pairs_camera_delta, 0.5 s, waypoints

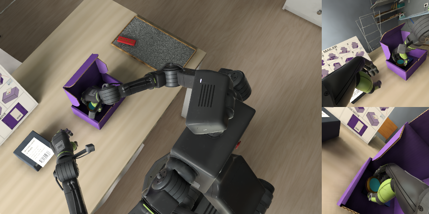R -298 -5 1616, -4 43 90, -84 -50 20, 50, tips 15 14 124, 21 79 126, 4 79 125, -12 73 122, -27 74 109. L -342 125 1422, 9 3 100, 59 80 -8, 21, tips 15 -29 124, 22 -65 125, 4 -65 125, -13 -65 122, -27 -68 109. Base. Camera 2306, 4 -42 -91

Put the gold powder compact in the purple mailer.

R: position x=-1 y=+8 z=+19 rotation rx=+0.0 ry=-0.1 rz=+0.1 grip=-15 thumb thumb_x=+2 thumb_y=+17 thumb_z=-3 index index_x=-1 index_y=-11 index_z=-1 middle middle_x=+0 middle_y=-6 middle_z=-1 ring ring_x=+0 ring_y=+0 ring_z=+0 little little_x=+0 little_y=+0 little_z=+0 | L: position x=+1 y=+0 z=+0 grip=+1 thumb thumb_x=+0 thumb_y=+0 thumb_z=+0 index index_x=-1 index_y=+1 index_z=+0 middle middle_x=+0 middle_y=+0 middle_z=+0 ring ring_x=+0 ring_y=+0 ring_z=+0 little little_x=+0 little_y=+1 little_z=+0 | base forward=+0 left=+0 turn_left=+0.0
